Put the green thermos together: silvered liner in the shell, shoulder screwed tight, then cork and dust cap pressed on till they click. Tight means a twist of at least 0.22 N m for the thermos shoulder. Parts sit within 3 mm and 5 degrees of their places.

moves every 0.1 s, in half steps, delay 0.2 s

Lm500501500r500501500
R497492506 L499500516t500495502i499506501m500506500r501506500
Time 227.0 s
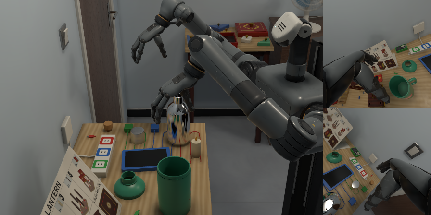C530 R483660632500600500405500469096t517487622i529606624m506607625r482607621e555672688 L503658520500600500595500530096t517513622i529394623m506393625r482393621e577647463

R493478517 L500502540500502500500t500489502i499511501m500512500r501512500
R483472538500502500500 L498510570500506500500i499512501m500512500r501512500
R473472561 L497516599500508500500t500489500i499511500m500512500r501512500
R468480575500502500500 L496522615500508500500t500495500i500505500m500505500r500505500
R465492579500504500500 L496524619500508500500t500497500i500504500m500504500r500504500
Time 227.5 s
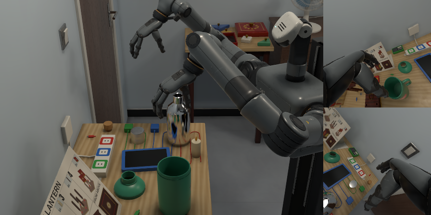C530 R480656637500600500405500469096t517487622i529606624m506607625r482607621e555670687 L503659531500600500596500528080t517502624i528406625m506405625r483406621e572646467

R470500569 L498524617500508500500i500501500m500501500
R479502552502502500500 L500526616500508500500t500493500i500504500m500503500
R489500529 L504526616500510502500t500499500i500501500m500501500
R495498510 L508524616502510502500t500498500i500502500m500502500
L512524613502510500500i500499500m500499500
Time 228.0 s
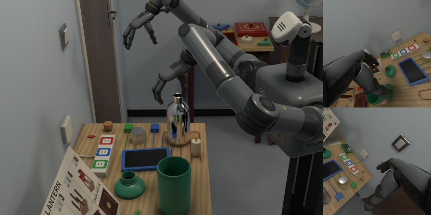C530 R473654655500600500404500471096t517487622i529606623m506607625r482607621e555669687 L502666563501600499598499520066t517495624i527413625m506411625r484411621e559643486

L514526613500510500500m500499500
L514526615500508502500m500499500
L516526615502508502500i500499500
L518528613502510500500e498496591
L516530611502510500500e506494592
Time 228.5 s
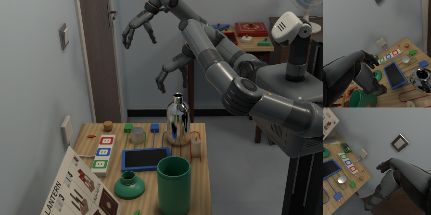C530 R472654655500600500404500471096t517487622i529606623m506607625r482607621e555668687 L505673595500600499599500512067t517495624i527412625m506411625r484411621e552641509

L512530595502508502500
L508524566502506502500
L502512528
hold
L500500496
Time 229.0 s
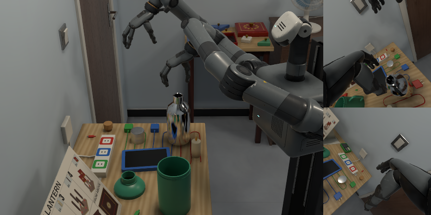C530 R472654656500600500404500471096t517487622i529606623m506607625r482607621e555668687 L509681619501600499600499505067t517495624i527412625m506411625r484411621e552642532

hold
Lt500501500m500501500
L503520506500510500500t500497500i500504500m500505500r500505500
L507550509498524500500
L507570509498534502500i500504500m500505500r500505500
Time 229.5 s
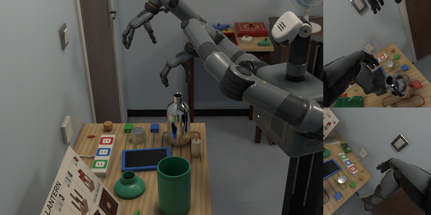C530 R472654655500600500404500471096t517487622i529606623m506607625r482607621e555668687 L509681619500600500600500504067t517495624i527412625m506411625r484411621e552642532

L505576506500536500500t500497500i500505500m500505500r500505500
L502564502502526500500t500497500i500505500m500505500r500505500
L500544500502512500500i500505500m500505500r500505500
L500524500t500497500i500505500m500505500r500505500
Lt500496500i500505500m500505500r500505500
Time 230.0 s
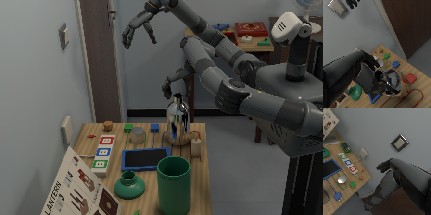C530 R472654655500600500404500471096t517487622i529606623m506607625r482607621e555669687 L510699621500600500597500478054t517490624i527420625m506420625r484420621e548650526

Li500505500m500505500r500505500
Lt500496500i499505500m500505500r500505500
Lt499495500i499506500m500505500r500505500
Lt499495500i499505500m500505500r500505500
Lt500495500i499506500m500499500r500505500
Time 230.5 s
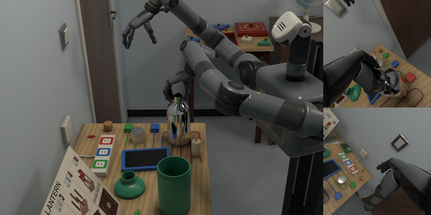C530 R472654655500600500404500471096t517487622i529606623m506607625r482607621e555669687 L510701621500600500597500477042t517485624i526427625m506427625r485428621e548652526

Lt501491499i500505499m500502499r500505500
Lt502477495i499512497m500507498
Lt503467490i499518494m500511497
Lt502474493i499515495m500509497
Lt503473493i499518495m500511497r500503500
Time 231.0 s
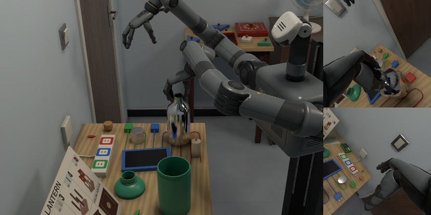C530 R472654655500600500404500471096t517487622i529606623m506607625r482607621e555669687 L510701621500600500597500477035t517481624i526430625m506429625r486435621e548651526

Lm500512497
Lt504472492
L502496498
L501482494t504470491i498519494m500512496
L499462488
L494438476t504466489i498522493m500514495
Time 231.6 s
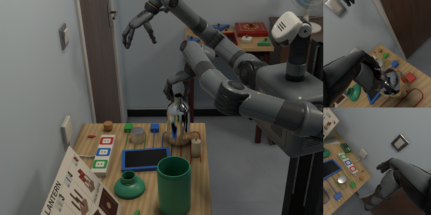C530 R472654655500600500404500471096t517487622i529606624m506607625r482607621e555668687 L510701621500600500597500477034t516480624i526430625m506429625r486438621e548651526

L489422465t505463487i498523493m500515495
L484418451
L477422442m500516494
L468428435500498500500i498521493
L466434431e506492455
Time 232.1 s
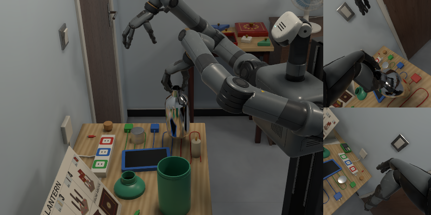C530 R472654655500600500404500471096t517487622i529606623m506607625r482607621e555668687 L507685613500600500597500477034t516480624i525432625m506428626r486438621e549645520

L467440427
L473442422
L483440419
L495440418
L507440419
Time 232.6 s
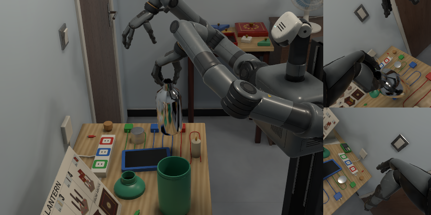C530 R472654655500600500404500471096t517487622i529606623m506607625r482607621e555668687 L499667594500600500598500478033t516480624i525432625m506428626r486438621e552642506

L515442418
L521446418
L522454414
L518464408
L514474404
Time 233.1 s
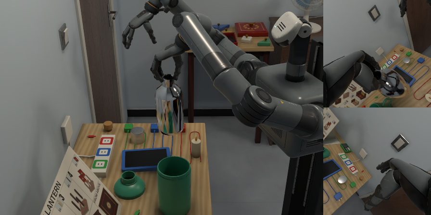C530 R472654655500600500404500471096t517487622i529606623m506607625r482607621e555669687 L500652572499600500598501478033t516480624i525432625m506428626r486438621e558639490

L507482401498498498500
L503490401
L499496402
L497502402
L496504406
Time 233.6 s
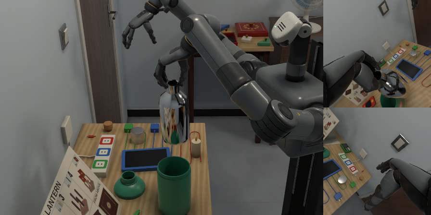C530 R472654655500600500404500471096t517487622i529606623m506607625r482607621e555669687 L503646546499600500598500479033t516480624i525432625m506428626r486438621e568642474

L497506416
L498504436
L498502458
L498500480
hold
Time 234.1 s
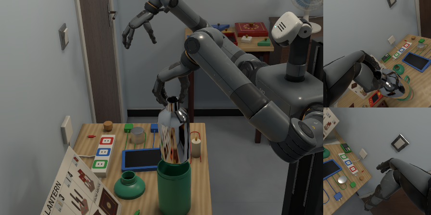C530 R472654655500600500404500471096t517487622i529606623m506607625r482607621e555669687 L503648522500600500598500479033t516480624i525432625m506428626r486438621e577648462

hold
hold
hold
L500498500
L494504499
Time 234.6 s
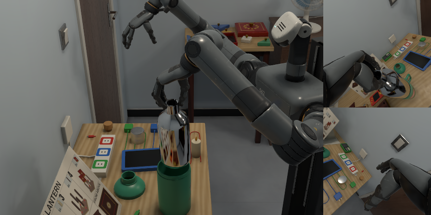C530 R472654655500600500404500471096t517487622i529606623m506607625r482607621e555668687 L502648520500600500598500479033t516480624i525432625m506428626r486438621e578648461

L488514497
L492528499502500500500
L498540500
R502500500 L502548500
L502554500
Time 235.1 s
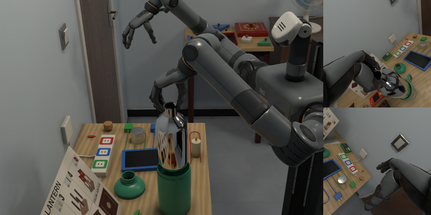C530 R472654655500600500404500471096t517487622i529606623m506607625r482607621e555668687 L500652519500600500598500479033t516480624i525432625m506428626r486438621e578650460

L502570500
L500584500t506463487m500517493
L500596498
L502600500
L502596500
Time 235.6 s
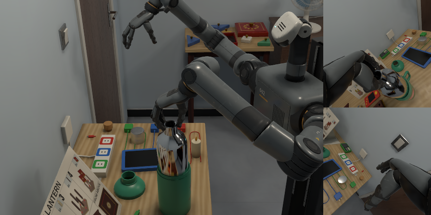C530 R472654655500600500404500471096t517487622i529606624m506607625r482607621e555669687 L500670519500600500598500479033t517480624i525432625m506428626r486438621e581658456

L502586500
L502568500
L500546500
L500522500
hold
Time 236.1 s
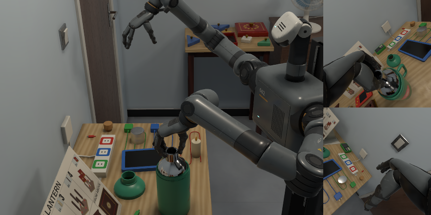C530 R472654655500600500404500471096t517487622i529606623m506607625r482607621e555669687 L500694519500600500598500479033t518480624i525432625m506429625r486438621e585667452

Lt503463487
hold
R496502496500498500500t500502501i500498501m500497500r500497500 L498514496t502471492i499516495m500512496
R497506486500488500500t500508502i499492501m500492500r501492500 L497520494498500496500t501490499i500505499m500504499
R496514472500474500500t500511501i499489501m500488500r501488500 L495526492t501500500i500499500m500499500r500499500
